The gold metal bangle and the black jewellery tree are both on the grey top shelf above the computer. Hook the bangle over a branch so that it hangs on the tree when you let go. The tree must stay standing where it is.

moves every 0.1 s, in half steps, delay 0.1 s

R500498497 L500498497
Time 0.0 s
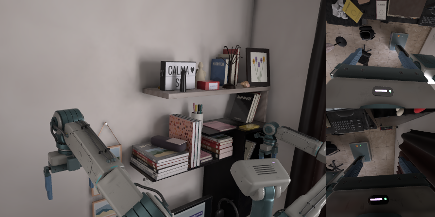C511 R648641568500600500581500558110e709609505 L433597413500600500581500558110e493579356

R500494497 L500494497
R500482497e500484500 L502482496e500484500
R503464497e500468500 L502466496e500466500
R503448497e499450499 L502448496e501452501
R502438496e496440496 L502438496e503446506
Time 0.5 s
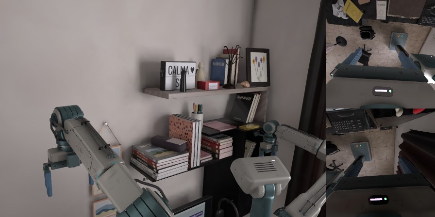C511 R648636568500600500581500558110e709605505 L433592413500600500581500558110e493575356

R502436496e495436494 L502436496e501444507
R500440497e497440497 L501440499e501446504
R500444497e500446500 L501446499e500446500
R500442497e500444500 L501444499e500446500
R501444499e500446500 L500444497e499446499
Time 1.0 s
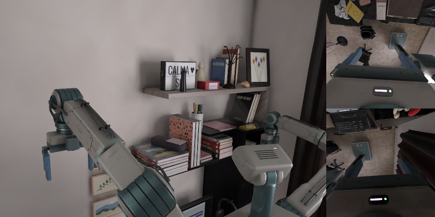C511 R648624568500600500581500558110e708592504 L433580413500600500581500558110e493563357

R503444497e501448501 L502446496e499446499
R502448496e503450503 L502448496e499448496
R502456496e505458506 L502456496e498450491
R500470497e505472506 L502470496e497464494
hold
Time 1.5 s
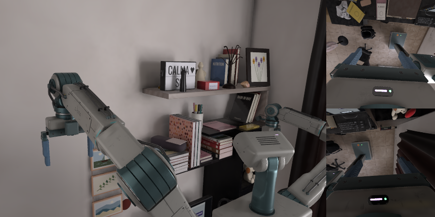C511 R648614568500600500581500558110e709583505 L433570413500600500581500558110e493553356

hold
hold
hold
hold
hold
R496490496510494507500 L504508502513504502500
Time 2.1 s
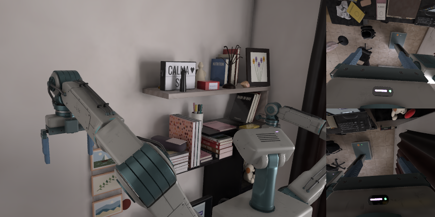C511 R648614568500600500581500558110e709582505 L433570413500600500581500558110e493552356

R489484497521488514500 L508520509527508505493
R476470500536480527500 L513538518549514509500
R466454502549474539489 L519550521566518510478
R457438507558470548500 L523554525579522509500
R450426511559470552478 L524550532583524507461
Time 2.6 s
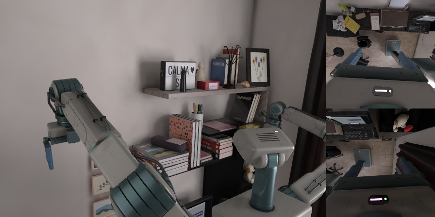C511 R644609569482596520574499568110e717594503 L435577417496596528586489550106e489567336

R447420516555472553500 L524540543580526507500
R445420523550472551464 L523532558573526506484
R444420528546472550500 L524520567565526505500
R442422532545472548500 L524510573556526505500
R441424527543470547480 L527498573549524506491
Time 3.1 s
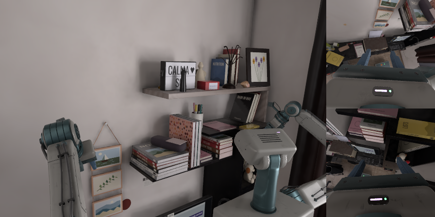C511 R633592572443569545559496581074e721615512 L440585426501567574594473522058e467609325

R435430522542468543500e447620623 L528490569544522506500
R432438514540466537486e418620641 L529484563538520506489e384638621
R423446506539466527500e392608649 L527478565532520505500e392616646
R416452501537468520491 L521474567527518505500
R407450491540468514500 L524466579528520507500
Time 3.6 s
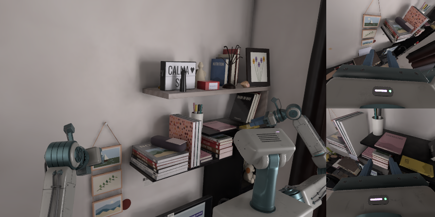C511 R619579576418537544541484590040e704638540 L445582441512543589597474500038e443638349

R399444476548468510500 L528454589530520505500
R398432461553470508500 L534444599531522507500
R399422447559474505500 L540434608528520507497
R403416440564478504500 L544430615525520507500
R408412433565482503500 L546428618520518506500
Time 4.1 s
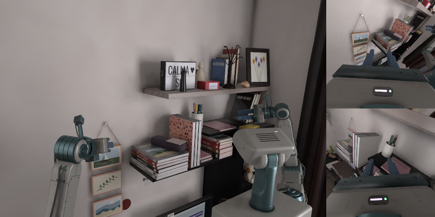C511 R598566570408517534523453585040e668643563 L451572461524526594596481481038e431645393

R412408429565484503500 L548426616517516506500
R415406426562488502500 L549426612513514505500
R417404425559490502500 L551426611511512503500
R415406426557490502500 L550428609510512505500
R411408430554490502500 L551430608507510505500
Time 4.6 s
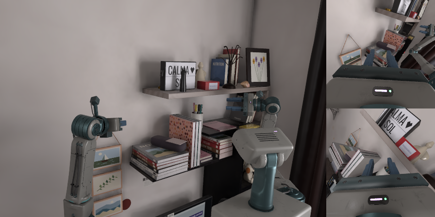C511 R578548556404501528516420558040e628629570 L460558487534517593594487468035e438637436

R406410437548492502500 L552432610504510507500
R403412442544492500500 L554434611503510506500
R402414444541492500500 L554434611502508509500
R400418445537494499500 L552434610502508509500
R399422444535494497500 L554432608501506510500
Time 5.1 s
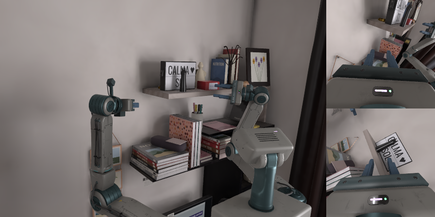C511 R558529544402493521513405529040e594614561 L470544511540517590592492460035e454623462

R397424442533496494500 L554432608501506510500
R397428442530498491500 L555432607500504511500
R407436447527500491500 L555434607498502510500
R425448457522502491500 L560436606497502511500
R450464470516502494500 L556446596495500510500
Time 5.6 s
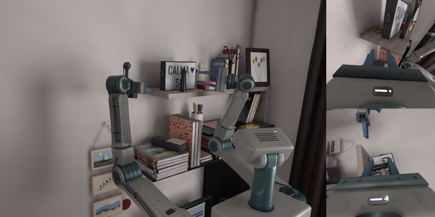C511 R536515533402494517507401507040e573602545 L481530535543521588590499456035e472605474

L549456577495500510500
L535472552495498507500
L517484528
hold
hold
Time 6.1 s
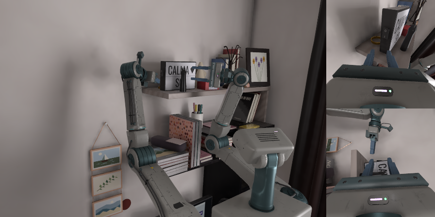C511 R532512531402495517505400502040e570599542 L490523548542526587590502456035e481594476

L495498494
hold
hold
hold
R507496496 L507496496
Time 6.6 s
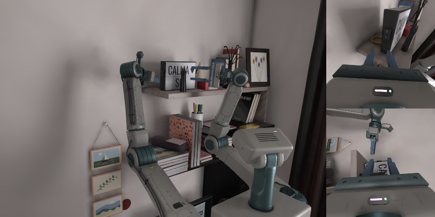C511 R531512530402495517505400502040e570599542 L488523548542526587590502456035e481594476

R510496496 L507494496
L506494495
R504496496
hold
R502496496
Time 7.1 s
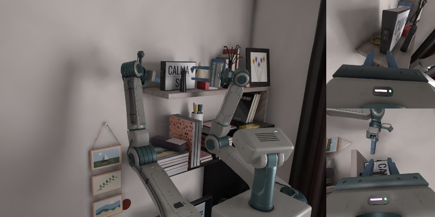C511 R532511530402495517505400502040e571599543 L489523548542526587590502456035e481594476

hold
hold
L504506507
L505514517500498500500
L504526534499496501500
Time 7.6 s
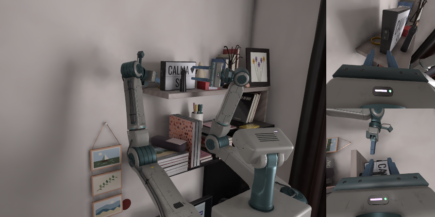C511 R532511530402495517505400502040e571599542 L489524549542526587590502457035e482595476

L507534546
L508536550497496500500
L511532547497496500500
L517520536
L520510525
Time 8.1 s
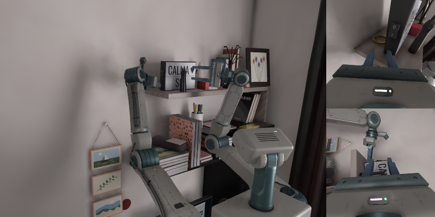C511 R532511531402495517505400502040e571599542 L491531559539527588591501459035e485599480

L525502518
L526498514
L522498509
L515498508
L510498505
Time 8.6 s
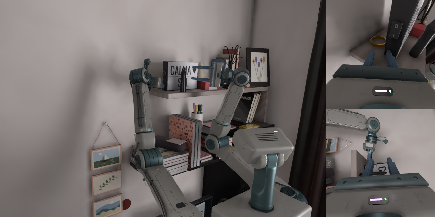C511 R532511530402495517505400502040e571599542 L495531562539527588591502459035e488599482

hold
L497496497
L487492495
L474482502503500500500
L467472511
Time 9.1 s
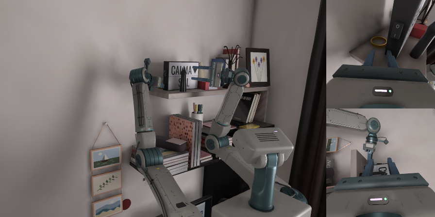C511 R532511531402495517505400502040e571599542 L493530563539527588591502459035e487598481

L469464523504502499500
L476462530503502497500
L487464531503502497500
L495470527
L501480516503500500500
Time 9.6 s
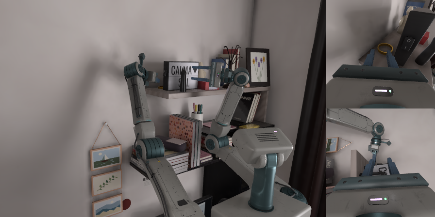C511 R532511530402495517505400502040e571599542 L488524570541525588591501458035e490583474

hold
hold
hold
hold
hold
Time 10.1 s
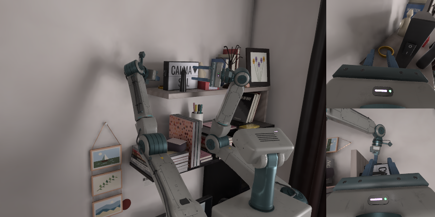C511 R532511530402495517505400502040e571599542 L488523571541524588591502458035e491580473

hold
hold
L505500493
hold
hold
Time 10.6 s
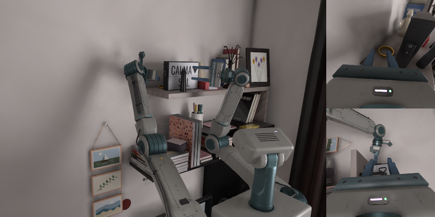C511 R532511530402495517505400502040e571599542 L488523571541525588591502458035e491581474

hold
hold
hold
hold
L508502503
L512510516503502500500
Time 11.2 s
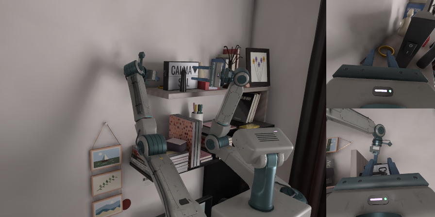C511 R532511530402495517505400502040e571599542 L488523571541524588591502458035e491581474

L520520533
L524528546504504502500
L526532552
L527532546503504503500
L521528535
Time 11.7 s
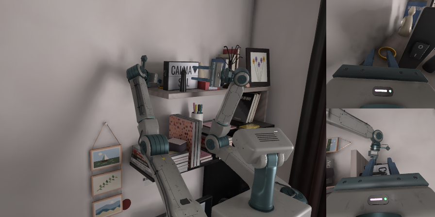C511 R532511531402495517505400502040e571599542 L492528580542523588590503456035e495582476

L516522520501500501500
L504516504499492501500
L492510488494484500500
L480506478490476501500
L474504472484472501500
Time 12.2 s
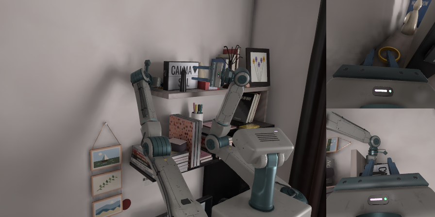C511 R532511530402495517505400502040e571599542 L493532583538525589592503460035e495588480

L471506469479470503500
L470506471474468505500
L470506471473470503500
L471508472473472503500
L474508475476478503500
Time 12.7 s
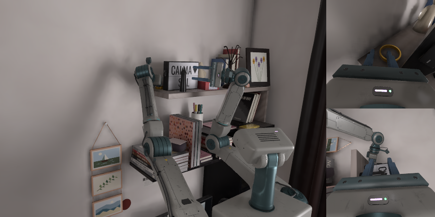C511 R533511530402495517505400502040e571599543 L488533578518540590598501481035e497583478

L480506481480482502500
L485506487
L489504491493494501500
hold
L496504496499500501465
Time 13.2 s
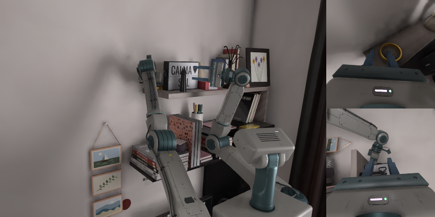C511 R533511530402495517505400502040e571599543 L485533575508549587600500491035e500576474

hold
hold
hold
hold
hold
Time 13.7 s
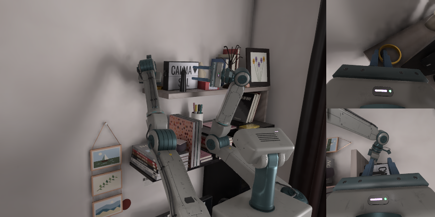C511 R533511530402495517505400502040e571599542 L485534575508550586600500491004e500576474

hold
L497494497
L497488497
L493474495507500499500
L492464491517498498500
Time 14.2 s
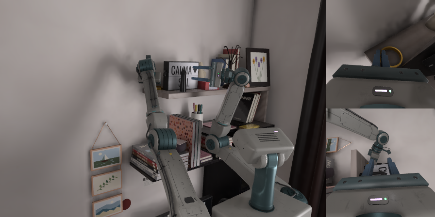C511 R532511531402495517505400502040e571599542 L484533576508550586600500490003e502572472

L488460490523498498500
L486468491523498498500
L489478494517500498500
hold
hold
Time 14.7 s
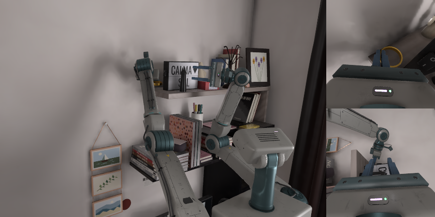C511 R532511530402495517505400502040e571599542 L481527575508538592600500492003e497579475

hold
hold
hold
hold
L492496488499498501500
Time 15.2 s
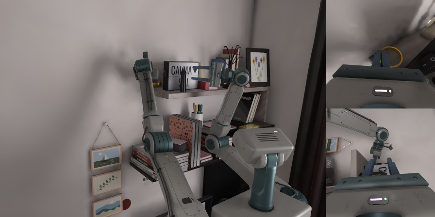C511 R533511530402495517505400502040e571599542 L482526575508537592600500491003e497579475

L481492477
L472484452496500504500
L470476427493502504500
L485462402491508505500
L510456387488512505500
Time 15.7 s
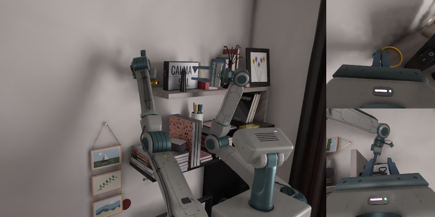C511 R532511531402495517505400502040e571599543 L477524568507540591600502491003e493577471

L541452386487516507500
L572452392487518507500
L598454409488518505500
L615458427491518505500
L617464444493516504500
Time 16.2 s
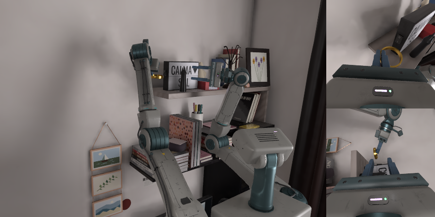C511 R532511530402495517505400502040e571599542 L488514546516548587598505480003e495570467

L609468456493514504500
L585476465494512503500
L559482473
L532490481
hold
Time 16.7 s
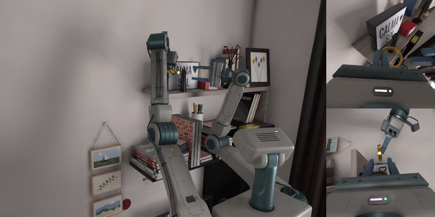C511 R533511531402495517505400502040e571599543 L507509538522552583596506471003e502566466

hold
hold
hold
hold
L503498494
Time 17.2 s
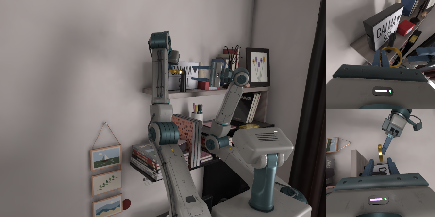C511 R532511531402495517505400502040e571599543 L508509538522551583596506471003e502566466

R502496496
R487496498
R469496502503500500500
R450498505
R440498509504500499500
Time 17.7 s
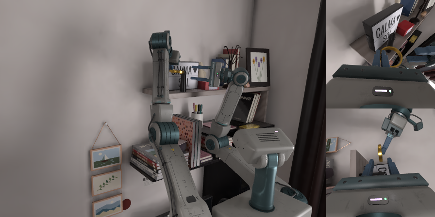C511 R530511531402495517505400501040e568600541 L508508538522551583596506471003e502566466

R447496508503500500500
R462496506
R480496499
hold
hold
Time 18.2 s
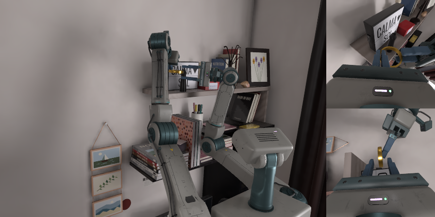C511 R520511533402495517505400500040e565601538 L507509538522551583596506471003e502566466

R504496496501500501460
L503498497
hold
R500498497
hold
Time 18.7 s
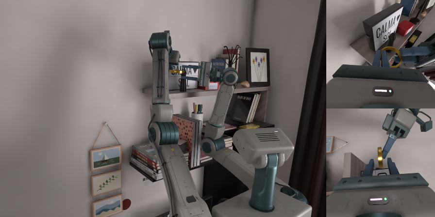C511 R520511533402494517506400499019e564601538 L508509538522551583596506471003e502566466

hold
hold
hold
hold
hold
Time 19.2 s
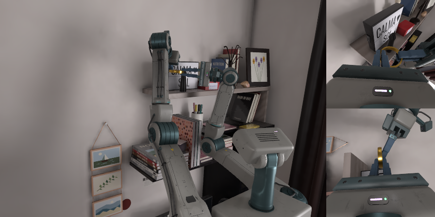C511 R520511533402494517506400499011e564601538 L508508538522551583596506471003e502566466

R499498496
hold
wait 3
L504498496500500500525
hold
hold
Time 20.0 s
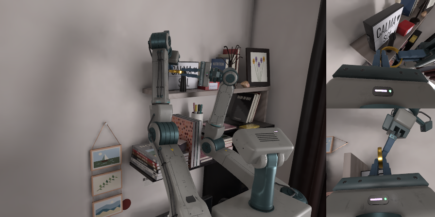C511 R520511533402494517506400499011e564601538 L508509538522552583596506471003e502566466

L503498497
hold
hold
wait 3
L500492489
L498488483
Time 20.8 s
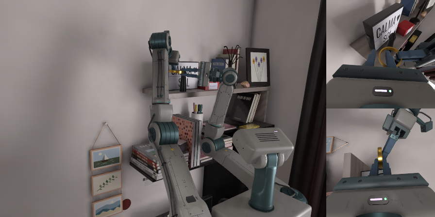C511 R520511533402494517506400499011e564601538 L508508538522552583596506471028e502566465

R506498497506502497500 L494480470
R513498496513504496500 L490476457504502499500
R526496498523510492500 L484484441512504495500
R538492500531514493500 L479498430519506491500
R551478508530524494500 L470514424527508488500
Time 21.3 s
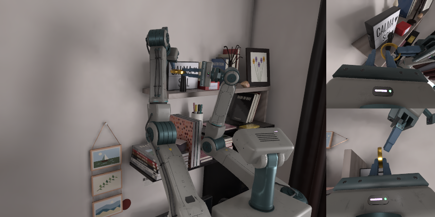C511 R524510533402495521502401488011e565600538 L506505529525546585595505470028e496568465

R557466515521530499500 L466526422530510486500
R560450524501534510500 L472528431527510488500
R558440528484534521500 L481522444522508491500
R554438535469532531500 L493512463
R554440540462528538500
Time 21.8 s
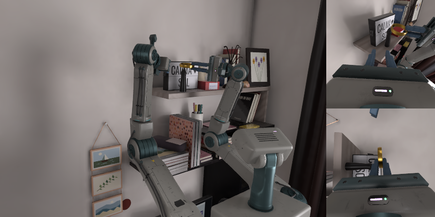C511 R534501539410489543507401488011e569592537 L499510516532528590594504466028e481584469

R552448550457526542500
R553456563457524545500
R554468578459524547500
R555476591461526549500
R557484603463528548500
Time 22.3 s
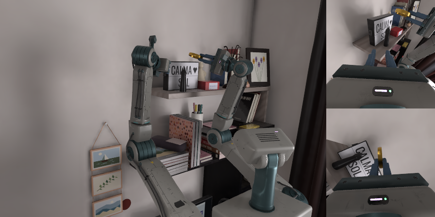C511 R545492553425478563538409514011e572590539 L500510515533528590594504465028e480584469

R560490608464530547500
R561494607464530547500
R561494601463528548500
R556492593461524549500
R551490581463522551500
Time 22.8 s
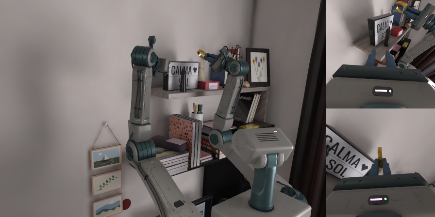C511 R557491576448477582570433526011e576592543 L500510516533528590594504465028e480584469

R544490571464520552500
R537492561465518554500
R536496557467516555500
R536502551468516554500
R539510545471516551500
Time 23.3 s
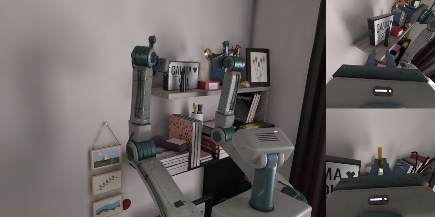C511 R564490590467484593592473528011e579589543 L500510516533528590594504465028e480584469

R538518541473516544500
R533520532479512533500
R525518524486508524500
hold
R508504503497502506500
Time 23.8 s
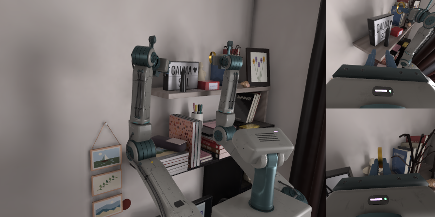C511 R570494597478491597598499522011e580589544 L500510516533528590594504465028e480584469

R503500497
hold
hold
hold
hold
hold
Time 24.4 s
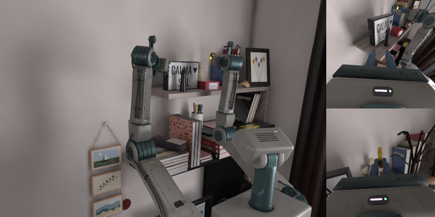C511 R571495597478491597598500522011e581589544 L500510516533528590594504465028e480584469

L500498500
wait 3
L502496496
hold
hold
R511498498
